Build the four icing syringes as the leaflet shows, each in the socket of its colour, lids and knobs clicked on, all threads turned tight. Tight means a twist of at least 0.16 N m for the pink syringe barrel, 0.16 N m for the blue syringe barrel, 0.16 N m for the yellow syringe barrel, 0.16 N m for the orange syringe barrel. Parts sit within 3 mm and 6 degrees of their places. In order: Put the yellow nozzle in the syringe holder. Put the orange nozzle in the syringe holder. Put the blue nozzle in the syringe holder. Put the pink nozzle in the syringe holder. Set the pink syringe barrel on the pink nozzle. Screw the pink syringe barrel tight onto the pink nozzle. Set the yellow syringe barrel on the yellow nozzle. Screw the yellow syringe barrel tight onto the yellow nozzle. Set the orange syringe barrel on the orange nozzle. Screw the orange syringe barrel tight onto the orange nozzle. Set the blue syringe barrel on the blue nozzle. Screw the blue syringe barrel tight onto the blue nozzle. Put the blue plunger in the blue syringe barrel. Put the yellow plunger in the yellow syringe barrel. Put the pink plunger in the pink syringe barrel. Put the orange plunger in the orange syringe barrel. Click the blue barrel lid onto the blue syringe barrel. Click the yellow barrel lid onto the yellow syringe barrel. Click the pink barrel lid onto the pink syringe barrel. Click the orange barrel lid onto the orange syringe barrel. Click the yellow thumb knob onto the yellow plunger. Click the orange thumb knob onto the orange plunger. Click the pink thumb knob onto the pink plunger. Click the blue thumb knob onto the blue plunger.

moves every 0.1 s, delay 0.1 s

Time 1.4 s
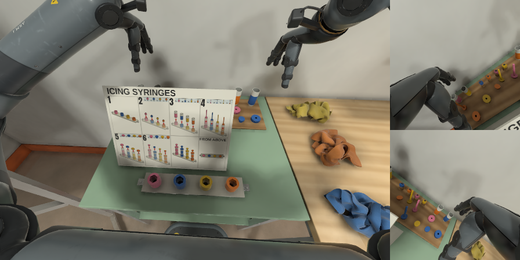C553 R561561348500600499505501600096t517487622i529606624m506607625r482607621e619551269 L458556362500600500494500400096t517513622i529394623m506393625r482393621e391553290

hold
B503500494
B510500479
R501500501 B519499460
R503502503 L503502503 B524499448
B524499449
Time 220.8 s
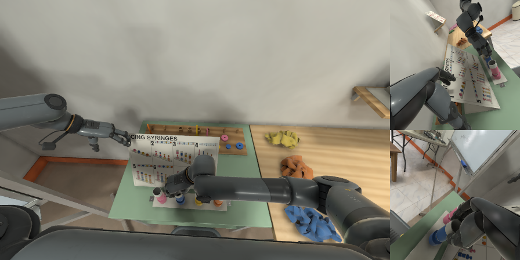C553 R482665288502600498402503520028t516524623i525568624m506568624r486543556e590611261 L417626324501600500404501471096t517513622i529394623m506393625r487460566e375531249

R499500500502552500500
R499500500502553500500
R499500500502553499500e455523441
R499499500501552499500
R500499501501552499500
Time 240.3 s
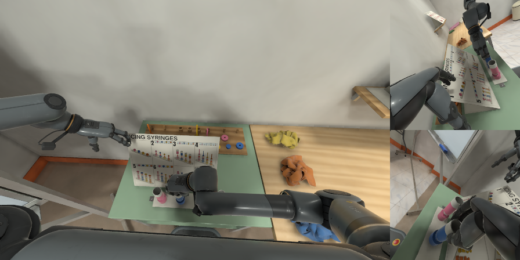C553 R483665289502600498407503537027t516524624i525567624m506567625r487542557e591611259 L417626324501600500404501471096t517513622i529394623m506393625r487460566e375531249

R499500499502533500500
R499499500501533500500
R499499500501532499500t507533488r500501500
R500499500501533499500e473515467
R500500500500495500500
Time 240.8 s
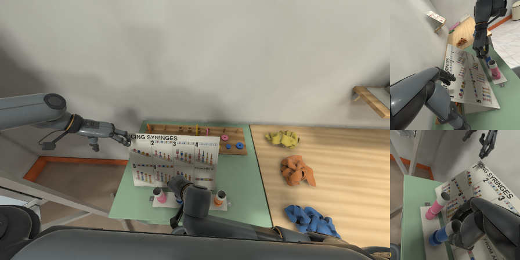C553 R482665288502600499445502584027t512524623i525567624m506568625r486543556e579622238 L417626324501600500404501471096t517513622i529394623m506393625r487460566e376531249

Rt511533489i499486496
hold
hold
R499500499500500500500
R499500499
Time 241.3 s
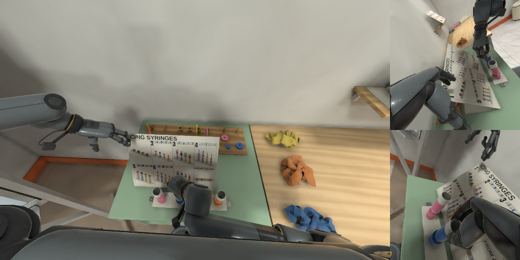C553 R482665288502600499431502573027t517524624i525568624m506567625r486543556e583620243 L417626324501600500404501471096t517513622i529394623m506393625r487460566e376531249

R500500500500504500500
R500500501500510500500
R500500501500510500500
R500500500
hold
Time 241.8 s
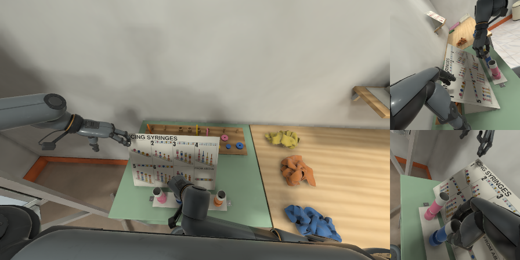C553 R482665289502600499439502579027t516524623i525568624m506567625r486543556e581622240 L417626325501600500404501471096t517513622i529394623m506393625r487460566e376531249

hold
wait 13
Rt509533488i499484495
hold
hold
hold
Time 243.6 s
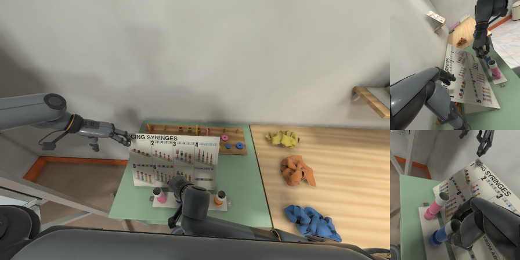C553 R482665288502600499439502579027t516524624i525568624m506567625r486543556e581622239 L417626324501600500404501471096t517513622i529394623m506393625r487460566e375531249

hold
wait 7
R500500500500492500500 L497497503
R500500500500485500500t506525493i499488497m500487496 L494494508
R500500500500489500500t501509498i500496499m500496499 L489490515
Rt498500500i500501500m500501500 L484487520
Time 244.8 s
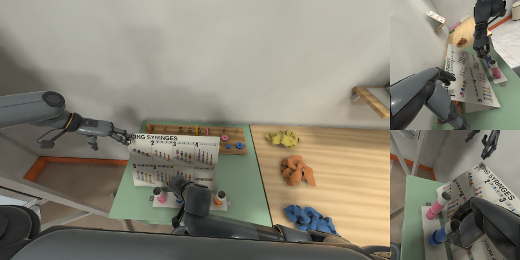C553 R482665289502600499429502570028t519523624i525568625m506566625r486543556e584620244 L415624327501600500404501471096t517513622i529394623m506393625r487460566e375532250

Rt498499500i500501500m500502500 L479482526
Rt499499500i500501500m500502500 L476478530
Rt499498500i500502500m500502500 L477480529
Rt500495500i501506500m500506500r500499502 L481483525
R500495500t500494499i501508500m500508499r500499505 L487488518
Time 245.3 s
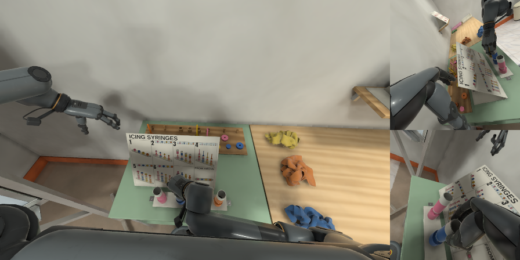C553 R482665288502600499428502569036t516519624i526572625m506571625r486543557e584620244 L403613342501600500404501471096t517513622i529394623m506393625r487460566e376535257

R501488500t500496500i500505500r500499505 L492492511
R502480500500499500500t500499500r500499505 L495496504
R504476501500496500500r500499505 L498498501
R511476504500490500500r500499504
R520478508500483500500t500501500
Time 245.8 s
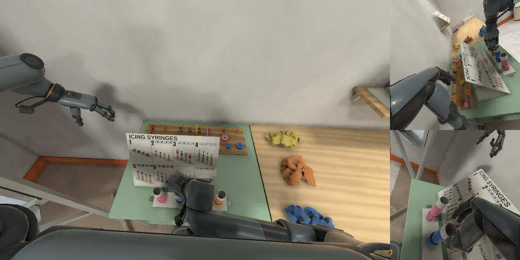C553 R485655289502600499423502564045t517516624i526577625m506578624r487541565e588617248 L400611346501600500404501471096t517513622i529394623m506393625r487460566e377535259

R529479512500478500500
R535480514499475500500r500500501
R539481515499475500500
R542481516500476500500
R545482517500479500500
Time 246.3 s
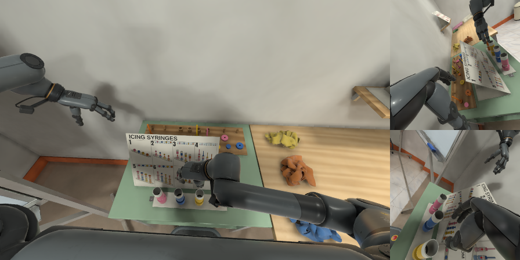C553 R501646296502600499404502529045t517516624i526577625m506578624r487541567e609594260 L400611345501600500404501471096t517513622i529394623m506393625r487460566e376535259

R548482519499483500500
R551483520499488500500
R553483521499493500500
R553484521499500500500
R553484521500507500500
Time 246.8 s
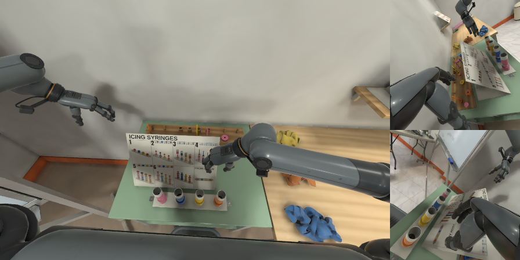C553 R531635307501600499400501507045t517516624i526577625m506578624r487541567e623567256 L400611345501600500404501471096t517513622i529394623m506393625r487460566e376535259

R550484520500512500500
R545485518499516500500
R538488514499516500500
R529490511500515500500
R520492508500511499500
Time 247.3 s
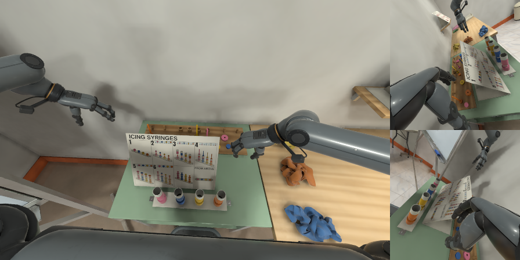C553 R553628316500600498406501533045t517516624i526577625m506578624r487541567e627549244 L400611346501600500404501471096t517513622i529394623m506393625r487460566e376535259

R512495505500508499500
R506498502
hold
hold
hold
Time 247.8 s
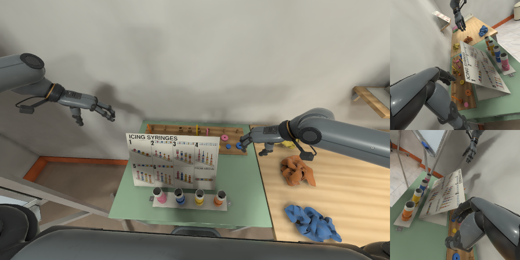C553 R557626317501600498408502540045t517516624i526577625m506578624r487541567e627546243 L400611346501600500404501471096t517513622i529394623m506393625r487460566e376535259

R500500500 B500500498
B500500487
B500500469
L502500500 B500500452
R503501500 L504499501 B500500446
L504499501 B500500453
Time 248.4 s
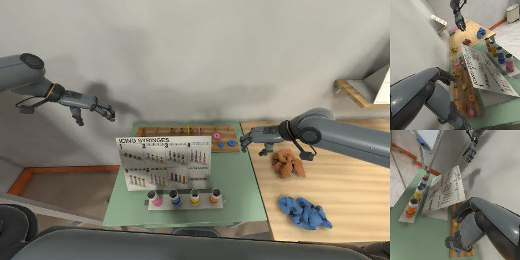C553 R557626317501600498408502539045t517516624i526577625m506578624r487541567e627546243 L401611346501600500404501471096t517513622i529394623m506393625r487460566e377535259

B500500470
B499500489
R496498499 L495501498
hold
L498500499
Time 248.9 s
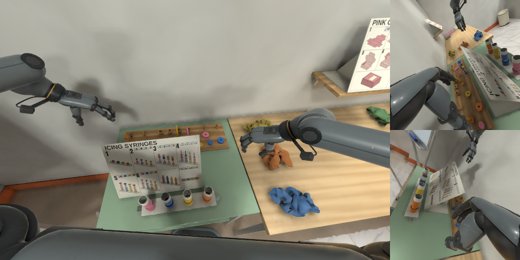C553 R557626317501600498408502539045t517516624i526577625m506578624r487541567e627546243 L401611346501600500404501471096t517513622i529394623m506393625r487460566e377535259

hold
hold
hold
R499500500
hold
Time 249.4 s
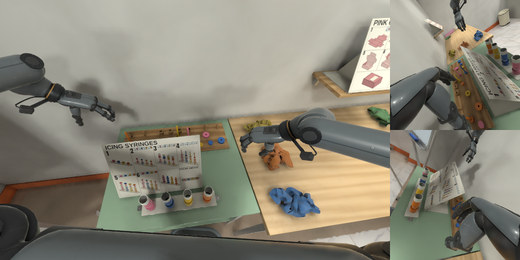C553 R557626317501600498408502539045t517516624i526577625m506578624r487541567e627546243 L400611345501600500404501471096t517513622i529394623m506393625r487460566e376535259

hold
hold
R501502500 L501502500
R501507500e500507500 L501506500e500507500
R500513500e500513500 L500512500e500513500
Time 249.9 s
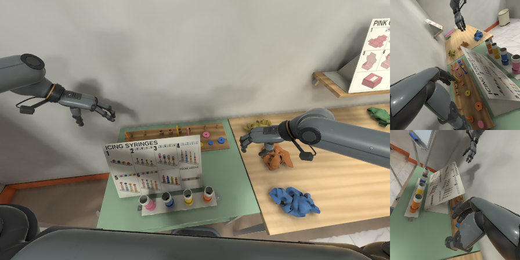C553 R557627317501600498408502539045t517516624i526577625m506578624r487541567e627546243 L400611346501600500404501471096t517513622i529394623m506393625r487460566e376535259

R499517500e500518500 L499518500e500518500
R499522500e500521500 L499523500e500520500
R500526500e500524501 L500526500e500522501
R500523500e500522500 L501522500e500521500
R500521500e500521500 L501521500e500521500
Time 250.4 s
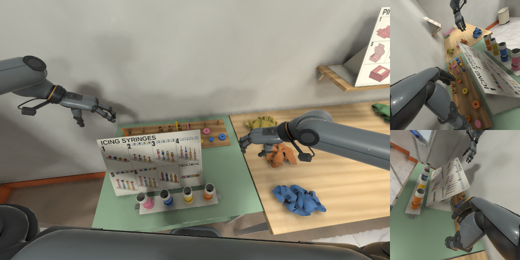C553 R557628317501600498408502539045t517516624i526577625m506578624r487541567e627547243 L400613345501600500404501471096t517513622i529394623m506393625r487460566e376536259

R500520500e500521500 L500521499e500521500
R500521500e500521500 L499521500e500521500
R500521500e500521500 L499520500e500521500
R500521500e500521500 L500521500e500521500
R500520500e500521500 L501520500e500521500
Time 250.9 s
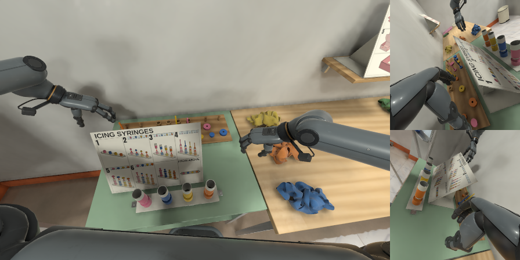C553 R557628317501600498408502539045t517516624i526577625m506578624r487541567e627546243 L400613345501600500404501471096t517513622i529394623m506393625r487460566e376535259

R500520500e500521500 L501520500e500521500
R500520500e500520500 L500519500e500521499
R500522500e500521500 L499522500e500522500
R500521500e500522499 L500522500e500522500
R500522500e500522499 L500522500e500522500
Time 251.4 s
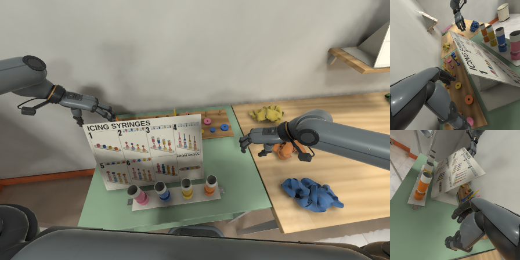C553 R557628317501600498408502539045t517516624i526577625m506578624r487541567e627547243 L400612346501600500404501471096t517513622i529394623m506393625r487460566e376536260

R500521499e500521499 L500521500e500522499
R500517500e500519499 L500517500e500521498
R500512500e500514499 L500511499e500516498
L500505500
hold
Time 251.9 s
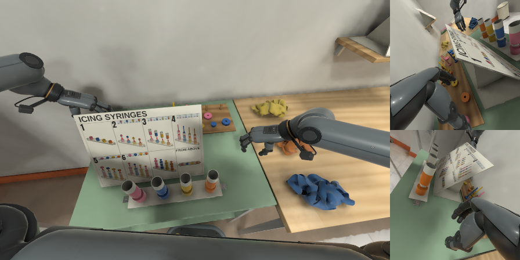C553 R557626317501600498408502540045t517516624i526577625m506578624r487541567e627546243 L400610345501600500404501471096t517513622i529394623m506393625r487460566e376535259

hold
R500502499
hold
hold
R500500500
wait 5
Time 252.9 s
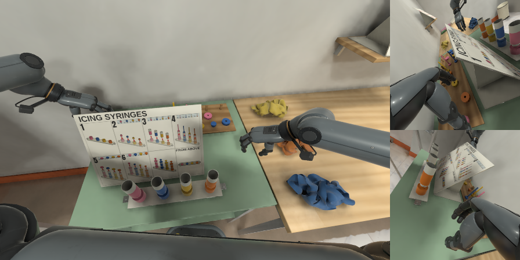C553 R557626317501600498408502539045t517516624i526577625m506578624r487541567e627546243 L400611346501600500404501471096t517513622i529394623m506393625r487460566e376535259

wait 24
R499497505500499500500t500504500i500496500m500497500 L500495499
R497495511500497500500t500509500i499491500m500491500 L500488500
R494494519500495500500t500503500i500498500m500499500 L501478500
R490493528500493500500t501513498i500494499m500494499r500500498 L501470500
R485491538500490500500t500503500i500496500m500496500r500499500 L500465501
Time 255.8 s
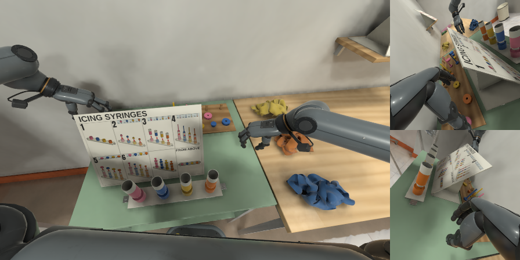C553 R554624325501600498405501533032t517524623i526571625m506572624r487541566e626554250 L401602345501600500404501471096t517513622i529394623m506393625r487460566e376533257

R480491544500487500500t500503500 L500466501
R474491546500485500500t499500500i500499500m500499500r500500501 L500474501500499500500
R468491545500484500500t501513496i500494498m500494498r500501498 L500484500
R463490541500484500500t500500501i500499500m500498500r500501500 L499492500
R460490536501484500500t501502500i500498500m500498500r500500499 L499497500
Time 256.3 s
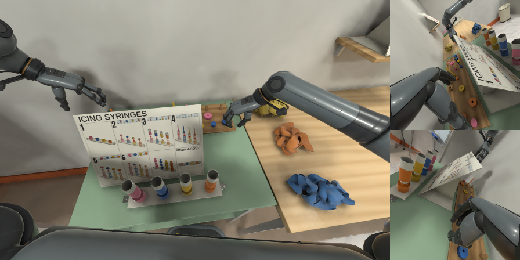C553 R537618351501600497400501501018t517531623i525565624m506565624r487541566e610569279 L401590345501600501405501470096t517513622i529394623m506393625r487460566e376531255

R455491530501483500500t500494502i500502501m500502501r500500501
R452492525501483500500m500501501
R449493519501484500500e450494536
R447493514501485500500i500501500
R447494508501485500500
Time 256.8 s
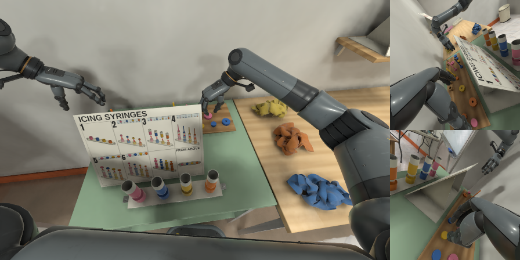C553 R512615362501600498404500473022t517528624i525566625m506567625r487541566e583568300 L401590345501600500405501470096t517513622i529394623m506393625r487460566e377531255

R449497503501486500500t500499500
R457500500501489500500
R466502499501492500500
R478505499501495500500
R489507499500497500500
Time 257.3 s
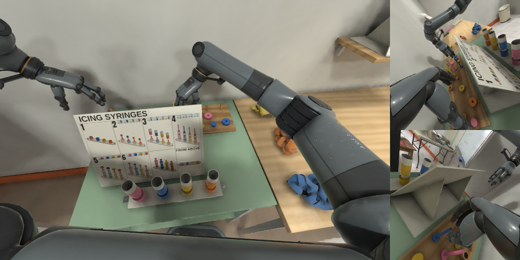C553 R491615363502600499411501455024t517527624i525567625m506567625r487541566e562566306 L401590345501600500405501470096t517513622i529394623m506393625r487460566e377531255

R496506499
R499504500
hold
hold
hold
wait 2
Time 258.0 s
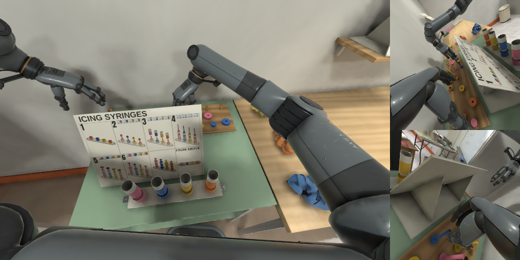C553 R490617363501600498411500454024t517527624i525567625m506567625r487541566e560567306 L401590345501600500405501470096t517513622i529394623m506393625r487460566e377531255

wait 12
R500505500
R500510500
R500514500
R500515500
R500514500e499502499
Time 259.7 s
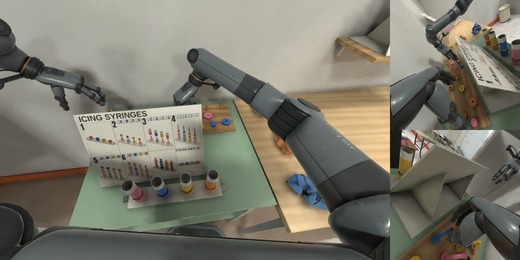C553 R490622363501600498411500454024t517527624i525567625m506567625r487541566e558569306 L401590345501600500405501470096t517513622i529394623m506393625r487460566e377531255

R500510500t500504500i500498500m500497500
R501505500t500506500i500495500m500495500
R500503499m500495500
Rt500505500i500495500m500494500
Rt500505500i500495500m500494500
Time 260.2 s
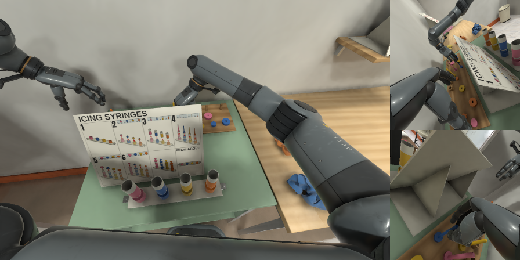C553 R490626363501600498411500454013t517532624i525562625m506562625r487541566e558569306 L401590345501600500405501470096t517513622i529394623m506393625r487460566e377531255

Rt500505500i500495500m500494500
Rt500505500i500495500m500494500
Rt500505500i500495500m500494500
Rt500500499i499495500m500499500
Rt500505498i500499499m500498498
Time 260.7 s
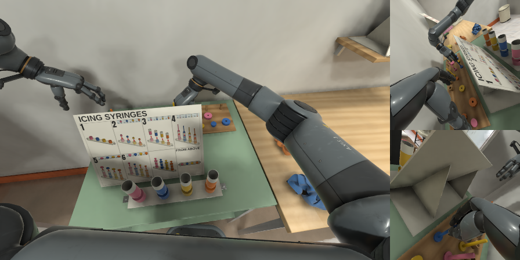C553 R490626363501600498411500454001t517537624i524555625m506554626r487541566e558569306 L401590345501600500405501470096t517513622i529394623m506393625r487460566e377531255

Rr500500497
Rt500507498i500500499m500497498
R500499500t500505499i500498499m500497499r500500497
R500494500r500500498
R500487500
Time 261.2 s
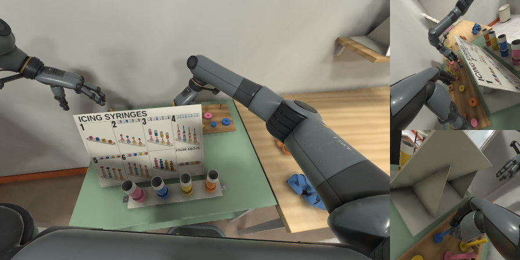C553 R490625363501600498411500454000t517539624i524556624m506554625r487541563e558569306 L401590345501600500405501470096t517513622i529394623m506393625r487460566e377531255

R501477499
R501467499
R500454499
R499446497
R499442495e506473503
